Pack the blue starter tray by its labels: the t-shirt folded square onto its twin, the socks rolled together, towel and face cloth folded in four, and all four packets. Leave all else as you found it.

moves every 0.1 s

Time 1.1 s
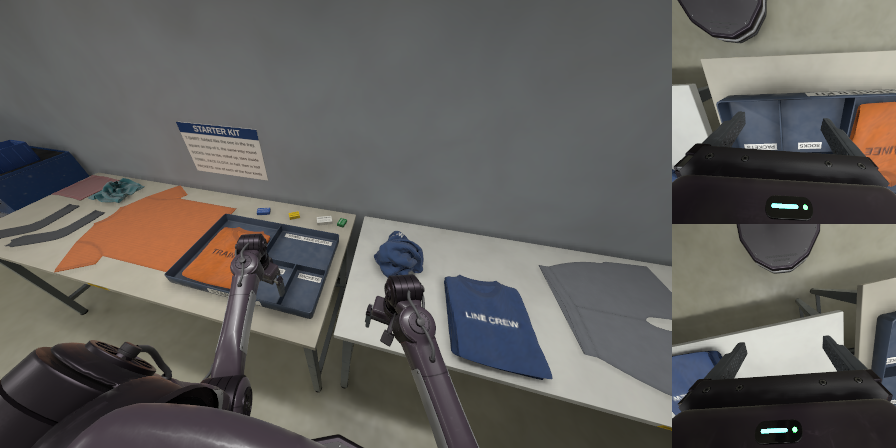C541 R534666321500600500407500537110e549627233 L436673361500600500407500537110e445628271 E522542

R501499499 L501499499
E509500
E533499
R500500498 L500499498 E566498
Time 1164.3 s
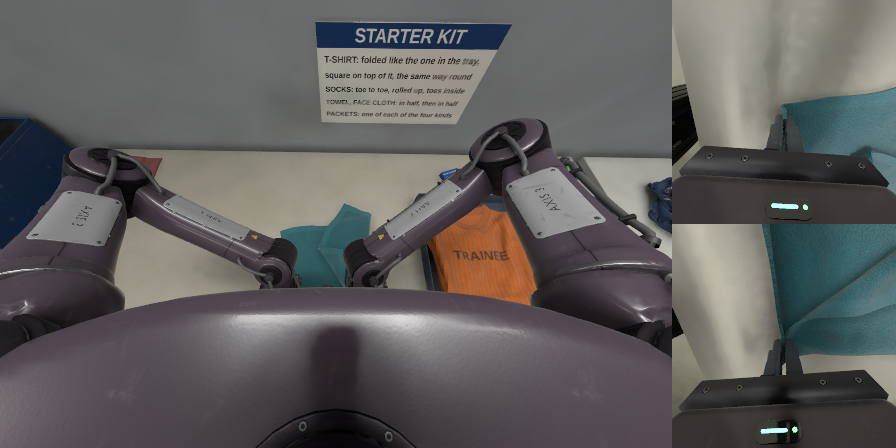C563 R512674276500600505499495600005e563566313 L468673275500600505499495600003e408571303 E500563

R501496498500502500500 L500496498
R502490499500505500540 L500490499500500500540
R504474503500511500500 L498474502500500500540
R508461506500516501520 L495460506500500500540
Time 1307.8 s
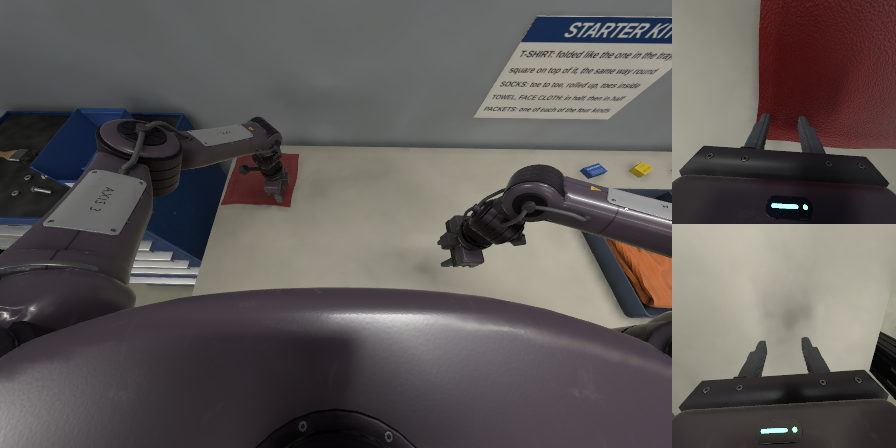C563 R569647303499600506498506400050e625551258 L444677370497600502503498600041e422565310 E500563

hold
L499499499
hold
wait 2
R498499499
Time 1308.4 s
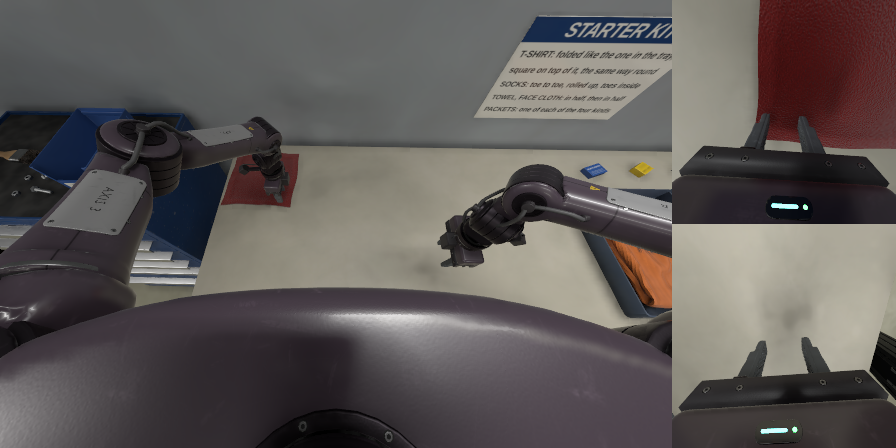C563 R569647303499600506498506400050e625551258 L444677370497600503503498600041e422565310 E500563

hold
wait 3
L499500498
L499501498
hold
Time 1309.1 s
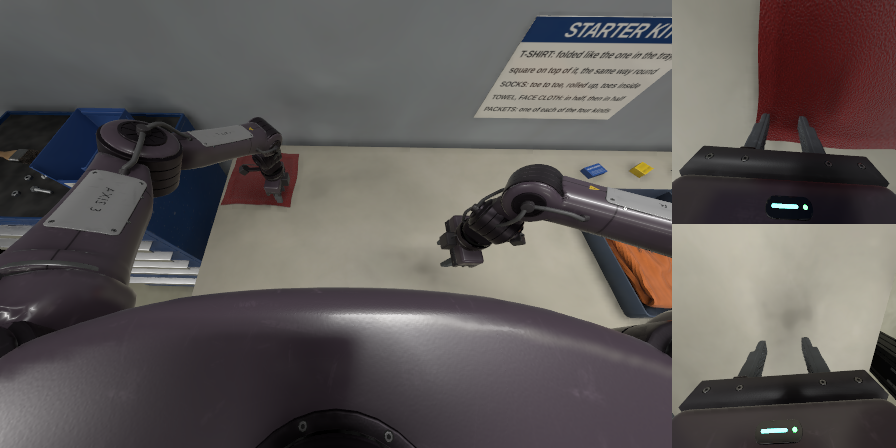C563 R569647303499600506498506400050e625551259 L444677370497600503503498600041e422565310 E500563

L499501499
hold
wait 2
L500500498
hold
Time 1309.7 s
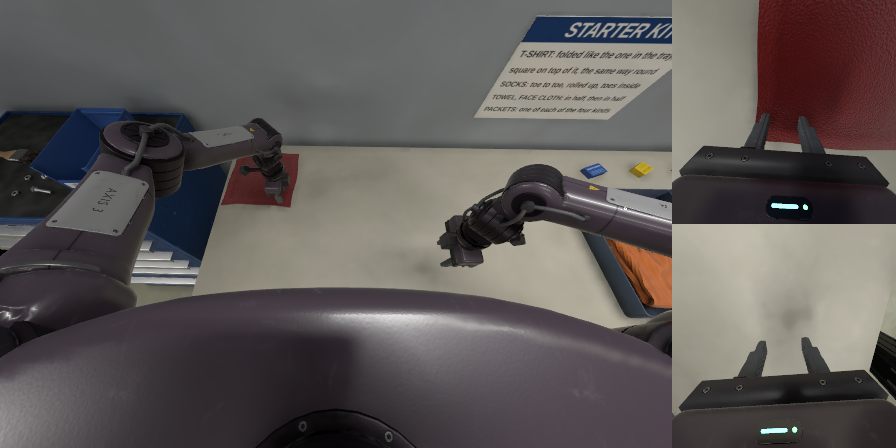C563 R569647303499600506498506400050e625551259 L444678370497600503503498600041e423566310 E500563

L500501498
L500500497
L503500494
L505500491
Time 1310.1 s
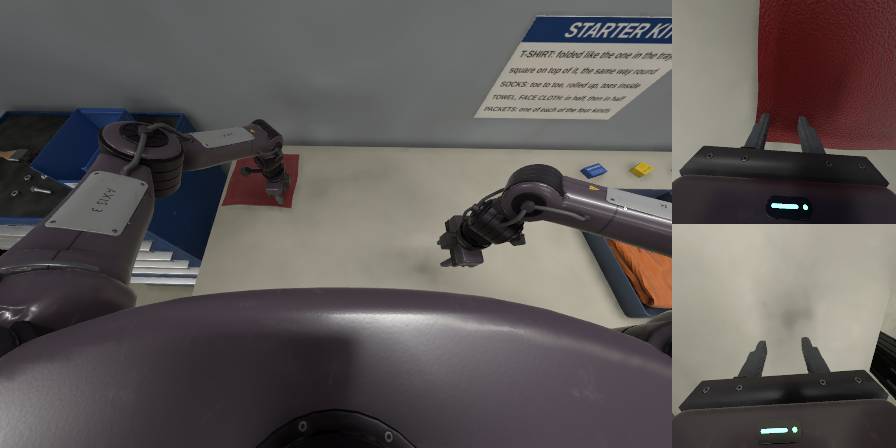C563 R569647303499600506498506400050e625551259 L445678369497600503503498600040e423566310 E500563

L507501489
L510501486
L512501484
L514501482
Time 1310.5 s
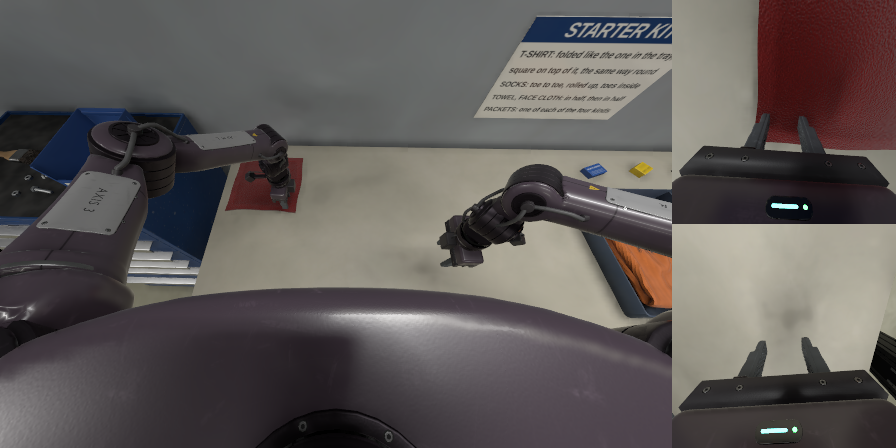C563 R569647303499600506498506400050e625551259 L450678364497600503503497600040e420565310 E500563

L516501480
L517501478
L518501476
L520501474
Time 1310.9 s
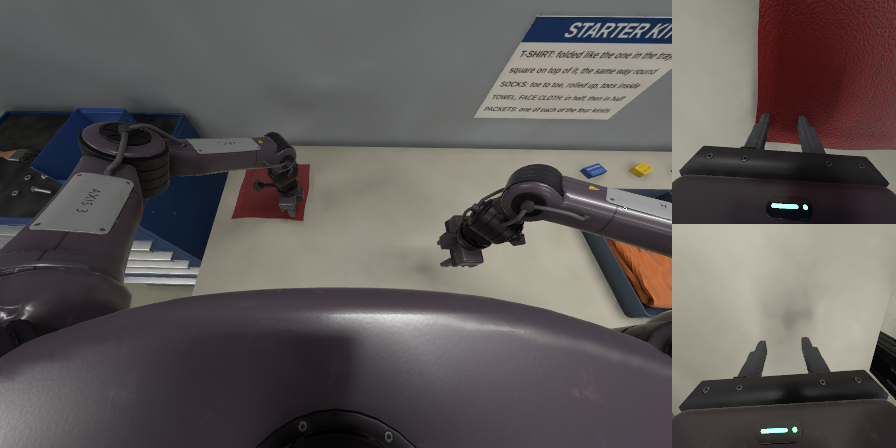C563 R569647303499600506498506400050e625551259 L458678355497600503503497600040e418565309 E500563

L521501473
L522501472
L523501471
L524501470
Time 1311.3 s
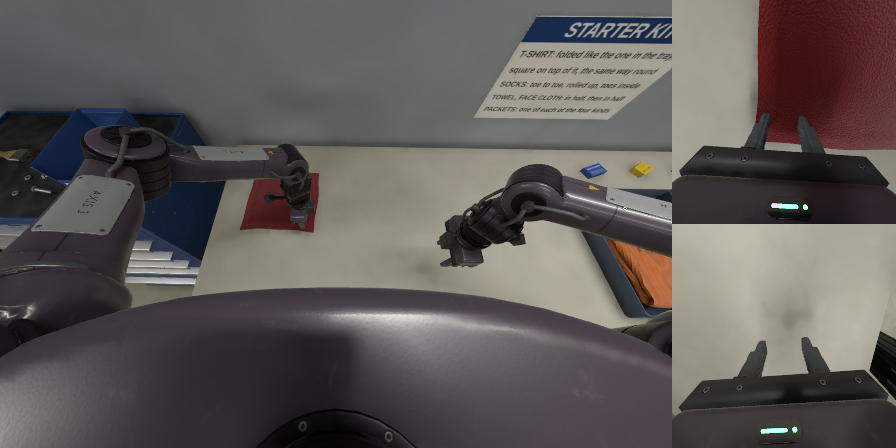C563 R569647303499600506498506400050e625551259 L468678343497600503503497600040e418566309 E500563

L525501470
L525501470
L524501469
L525501469
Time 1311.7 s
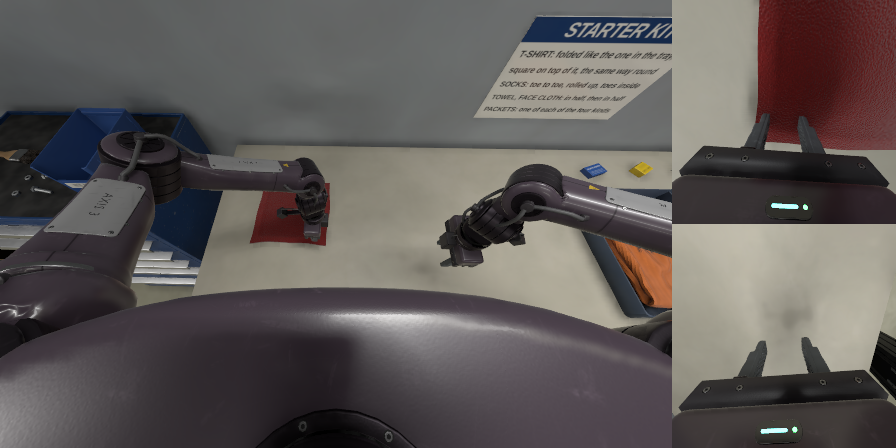C563 R568647303499600506498506400050e625551259 L479678331497600503503497600040e421569309 E500563

L525501469
L524501470
L524501470
L524501471
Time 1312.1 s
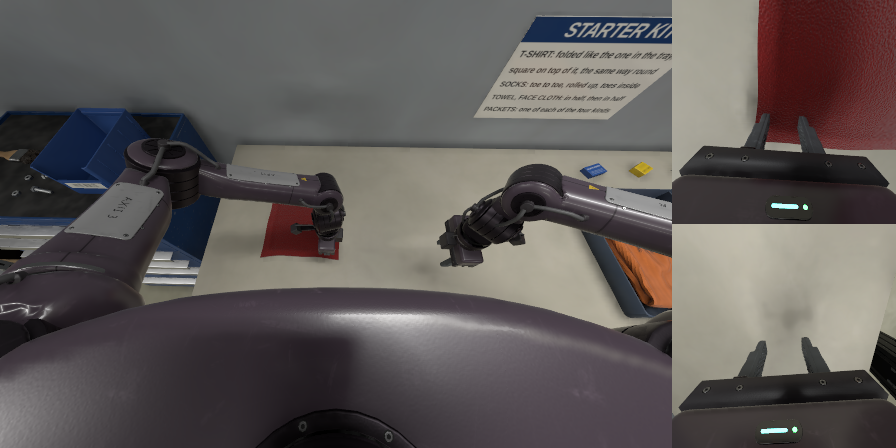C563 R568647303499600506498506400050e625551259 L490678319497600503503497600040e427572310 E500563

L523501472
L522501473
L520501474
L519501476
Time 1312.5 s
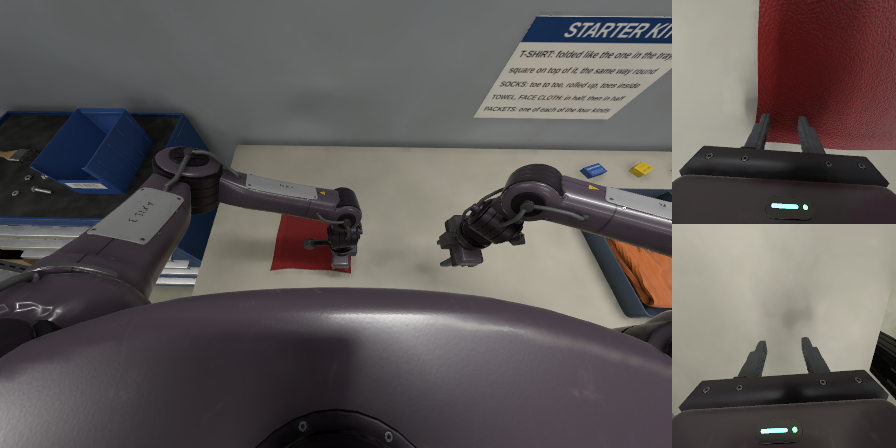C563 R568647303499600506498506400050e625552259 L499678308497600503503498600040e434576309 E500563

L518501478
L517501479
L515501481
L513501483
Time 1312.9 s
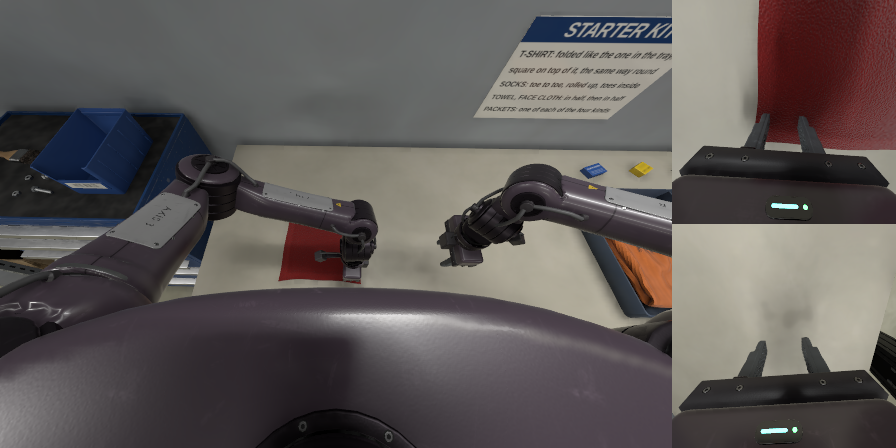C563 R568647303499600506498506400050e625552259 L507678300497600503503498600040e441579308 E500563

L511501486
L508501488
L506501491
L504501494
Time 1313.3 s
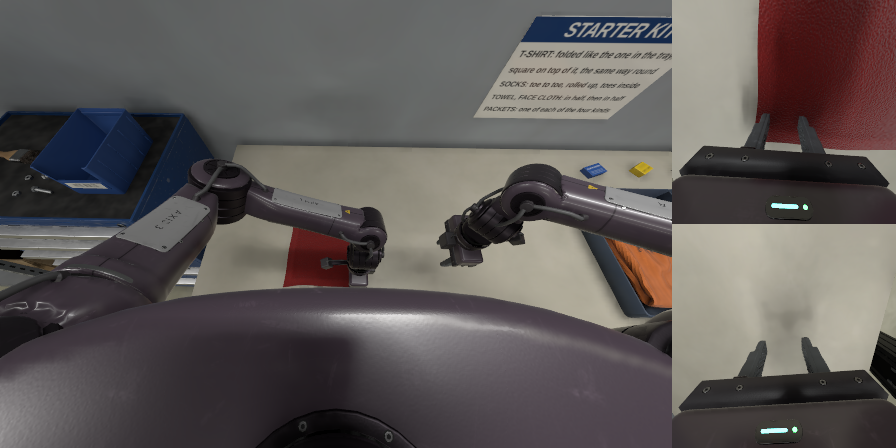C563 R568647303499600506498506400050e625552259 L510678296497600503503498600040e445581307 E500563

L502501496
hold
hold
hold
R497500498 L498492498
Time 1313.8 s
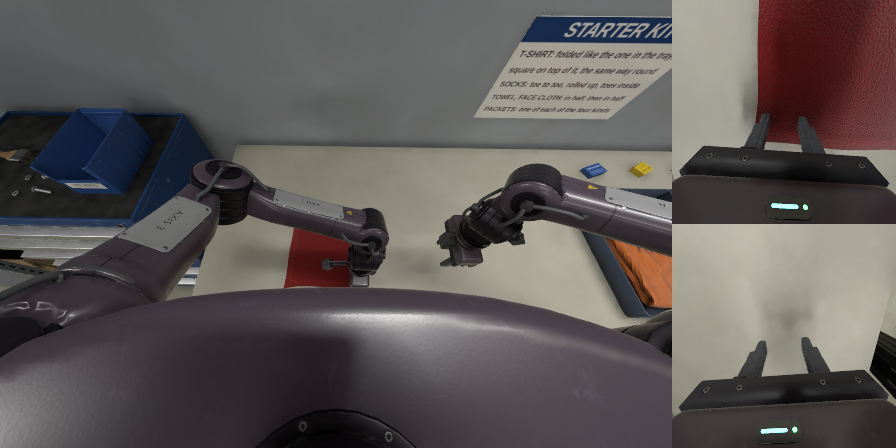C563 R568647303499600506498506400050e625552259 L511678295497600502503498600040e446581307 E500563

R493502496 L496482498501501500504e499485507
R487504494 L492477499e499474511
R482505493 L487475499500500499500e495466513
R475506491 L479478498e487468511
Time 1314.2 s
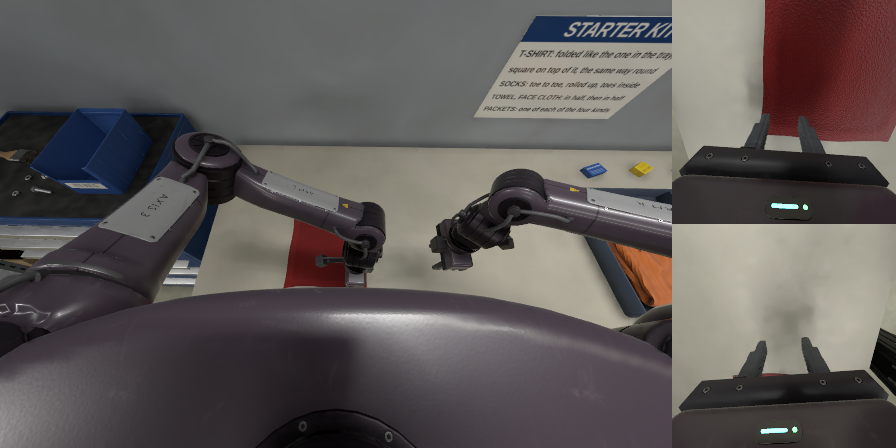C563 R562649301499600506498506400050e623552264 L507668295498600503504497600041e444571311 E500563

R469507489499500499500 L471482496500499499500e476478507
R464508488 L464486495
R461508488499500500497e477508541 L461488495501500499500
R460508488499500500500e472510542 L461491494501500499500
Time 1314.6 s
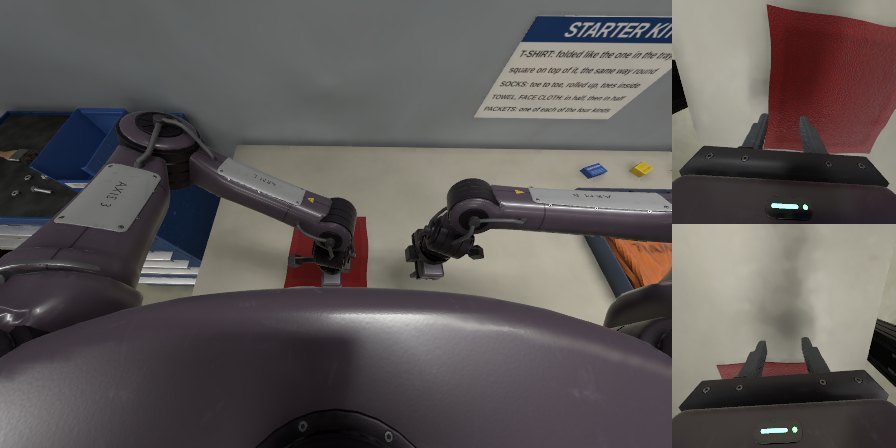C563 R549652297500600505498505400050e616556280 L493662293499600504503496600044e431563313 E500563

R461509489 L462494494500500499500
R463510489 L464497495500500499500
R465511490 L468499495
R465511490e463513529 L470501495
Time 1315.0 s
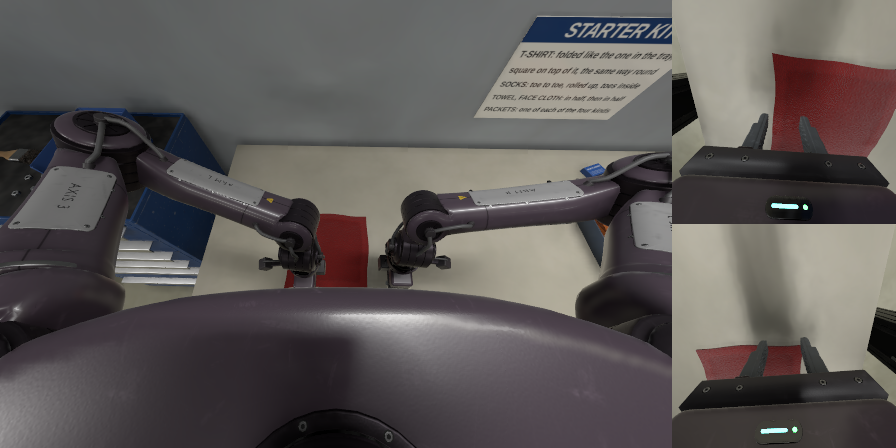C563 R531658292500600504498504400047e602563295 L477661291500600504503496600044e415561309 E500563

R465511491e457506530 L471503495
R465512492500500500500e457507526 L472506495
R467512492e461512518 L474507495
R474510493 L479506496
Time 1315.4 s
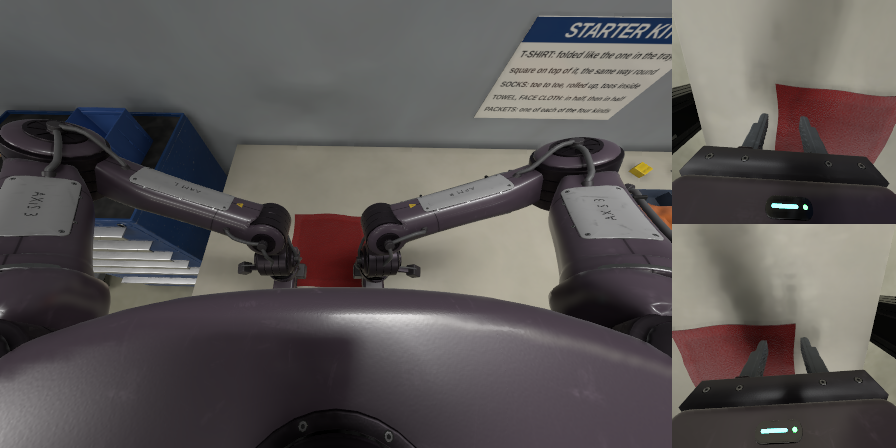C563 R517663288501600504498504400047e584568306 L465663289500600504503496600044e403559303 E500563

R482507494 L486505496
R491503496 L494503498
R498501499
R501500500
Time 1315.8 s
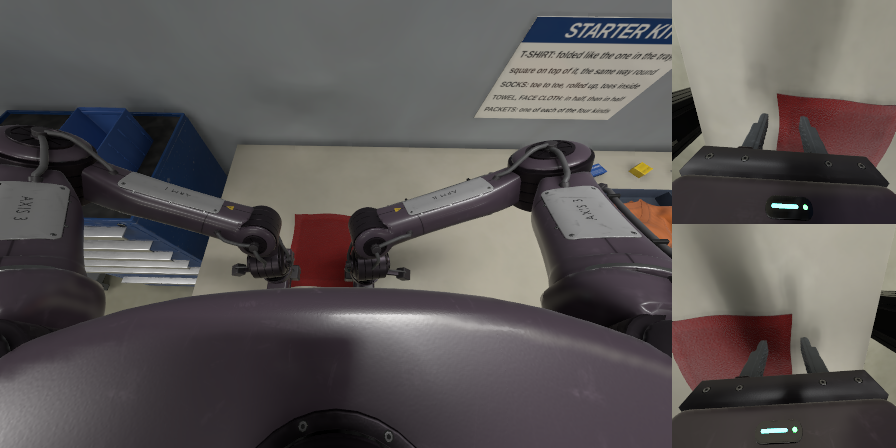C563 R513664288500600504498504400047e578570308 L463665289500600504503496600044e399560301 E500563

hold
L500499499
hold
hold
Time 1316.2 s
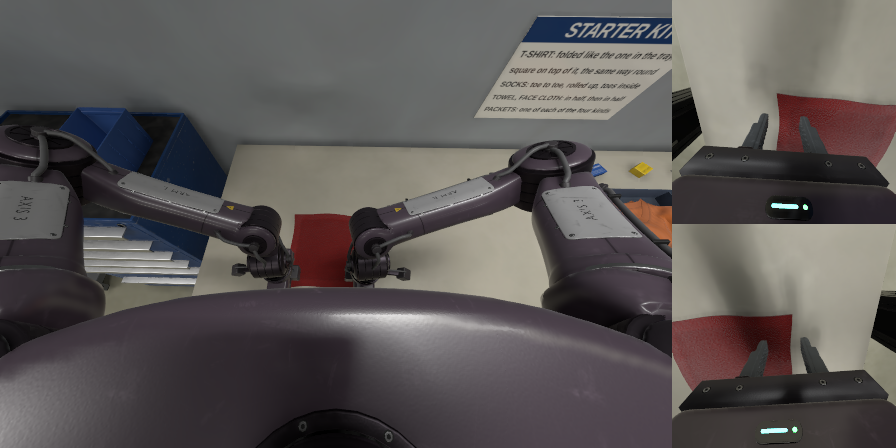C563 R513664288500600504498504400047e578570308 L463665289500600504503496600044e399559301 E500563

R501500499
hold
hold
hold
R501503499 L500504499
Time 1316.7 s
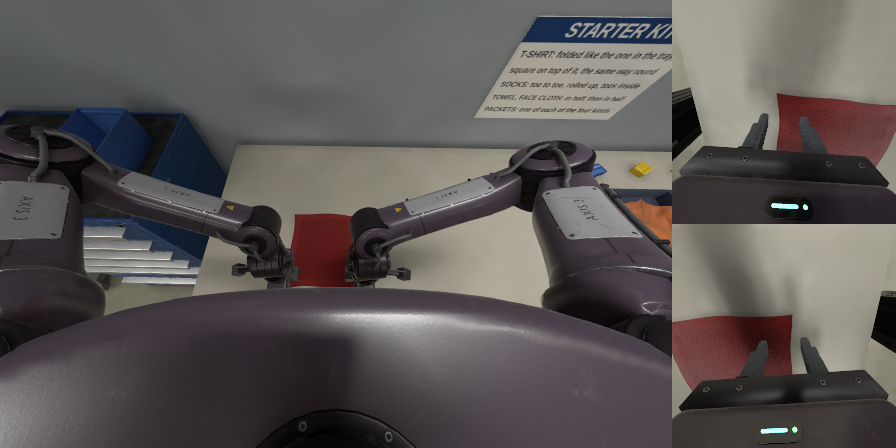C563 R513664288500600504498504400047e578570307 L463665289500600504503496600044e399559301 E500563

R501508500 L500509500e503501502
R501514500 L500514500e503505501
R501517501 L500517501e502509499
R501518501499500500500 L500519500
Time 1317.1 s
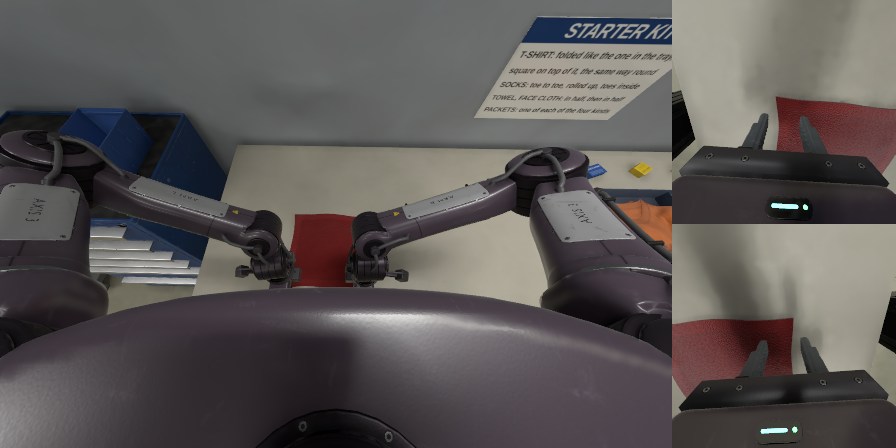C563 R514670288500600504498504400047e578573306 L462671289500600504503496600044e400562301 E500563

R501518500 L500518501500500500500e499513497
R501515500 L499514500e496514494
R501510500 L500509500e496511494
R500505499 L500505500
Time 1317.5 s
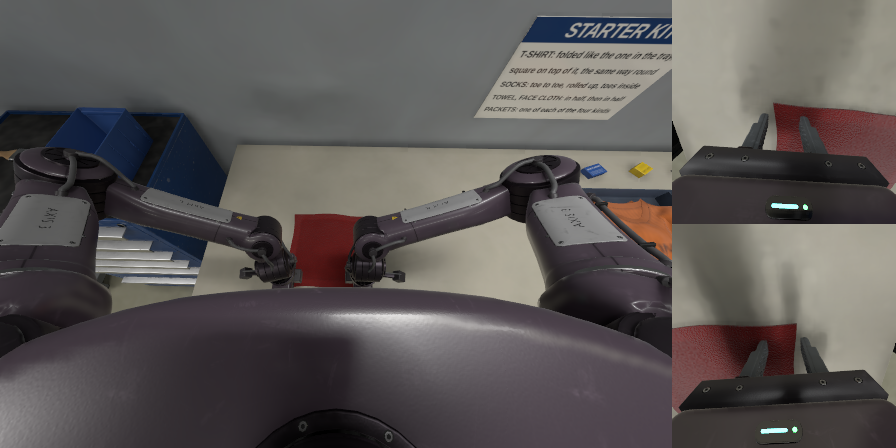C563 R514677289501600503498503400047e578576305 L462677290500600504503496600044e399568299 E500563

hold
hold
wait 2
R501500500 L500500499
R501501499 L500501499
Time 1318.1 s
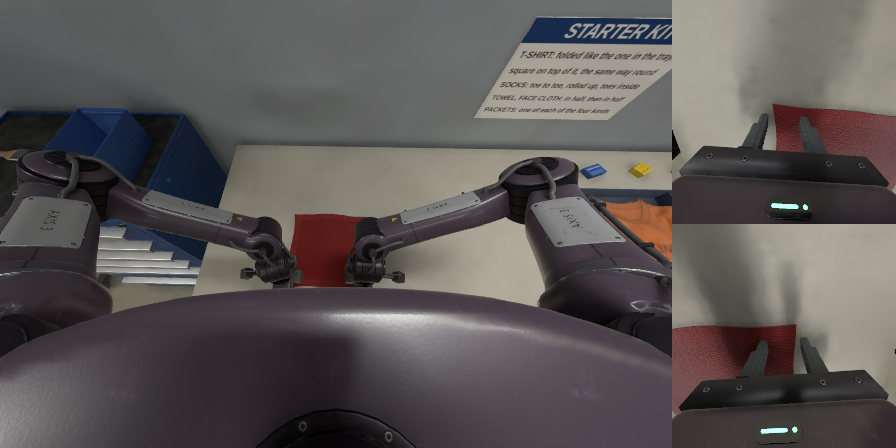C563 R514678289500600503498503400047e579576305 L462678290500600504503496600044e399568299 E500563

R500501499 L500502499
hold
R500500499 L501501499
R500501499 L501501499499500500500
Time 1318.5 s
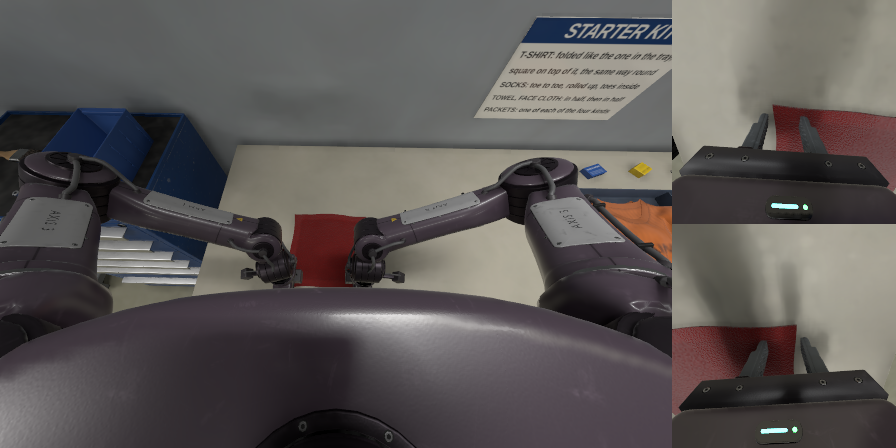C563 R514678289500600503498503400047e578577305 L462679290500600504503496600044e399569299 E500563

R500502499
R500502499 L500500499500500500500
R501502499
R501502500500500500493 L500501499500500500495
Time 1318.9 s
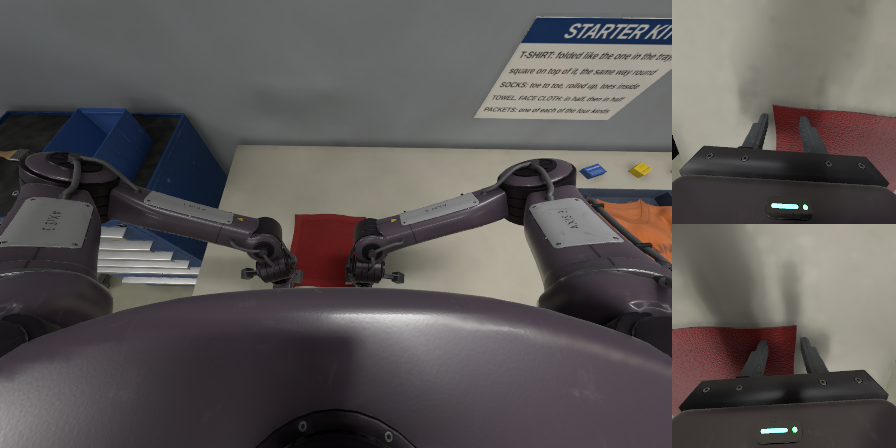C563 R514679289500600503498503400047e578577305 L462679290500600504503496600044e399569299 E500563

R501501501 L500501501
R501501503500500500486 L500501503500500500488
R501501504 L500501504
R501501504500500500480 L500501502499500500492
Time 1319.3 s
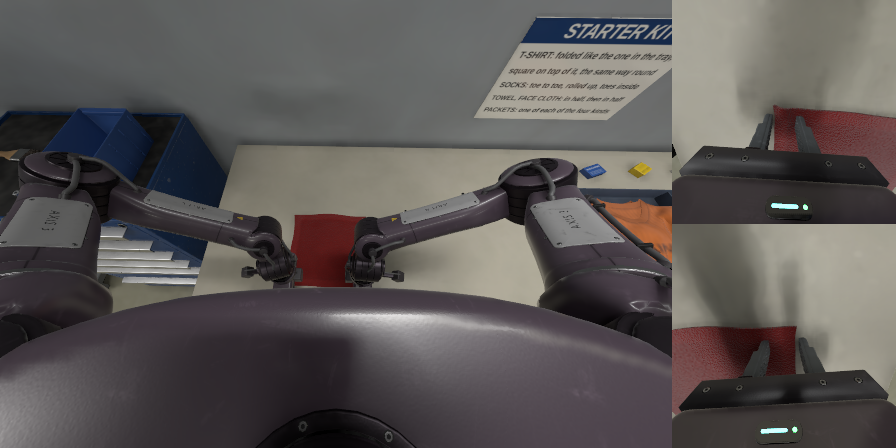C563 R514679290500600504497504400034e579577305 L462679291500600504503496600032e399569299 E500563

R501501502 L500501503
R501501502499500500492 L500501502500500500493
R501502504 L500501504
R501501503500500500493 L500501503500500500494
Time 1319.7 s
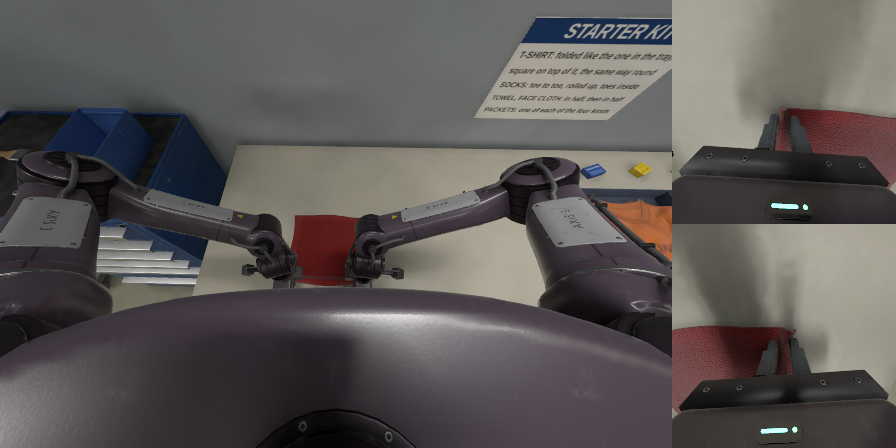C563 R514679292500600503498503400018e579576305 L462679293501600504503496600018e399568299 E500563

R501501504 L500501504
R501502503499500500494 L500501503500500500494
R501501504500500500494 L500502504500500500494
R501501503 L500502503
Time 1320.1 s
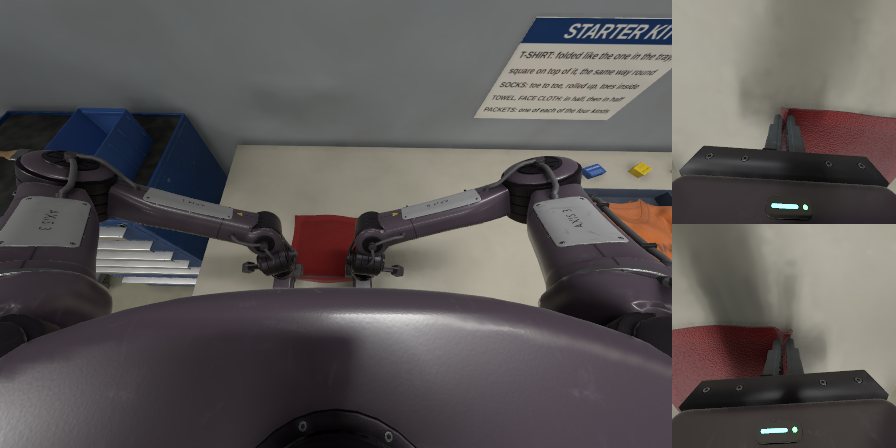C563 R514679293500600503498503400006e579576305 L462679294501600504503496600006e399568299 E500563

R501502502 L500501502
hold
R501501501500500499490 L500502501500500501490
hold
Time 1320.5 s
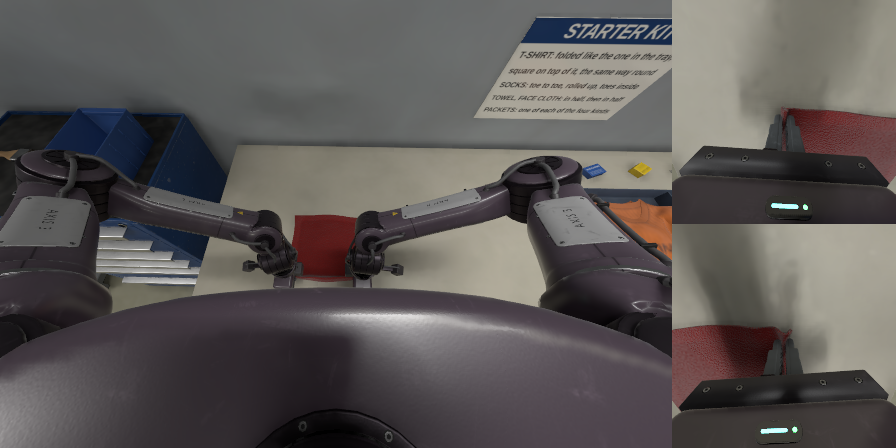C563 R514679294500600503498503400005e579576306 L462679295500600504503496600005e399568300 E500563

hold
hold
R501497501 L500497501
R502492502 L500491502
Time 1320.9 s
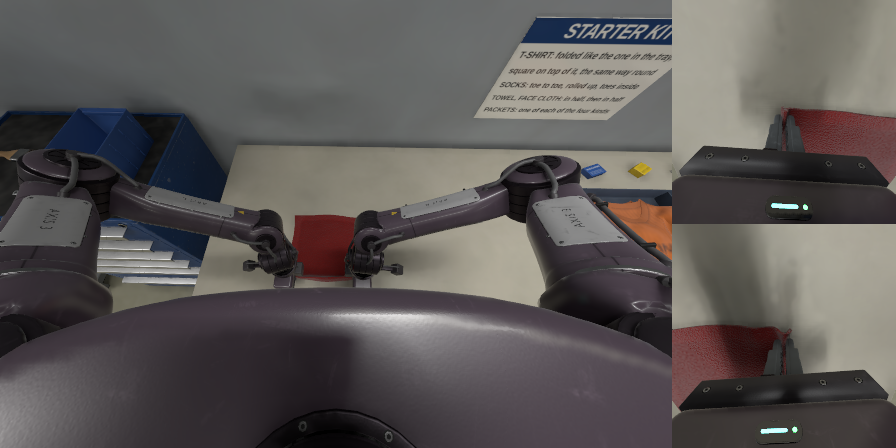C563 R514678294501600503498503400005e579576306 L462678295500600504503496600005e400568300 E500563

R502485504500501501500 L501485504
R501481505 L501481506499500500500
R501481506499500500500 L501480508
R501482508498500500500 L501482509498500500500
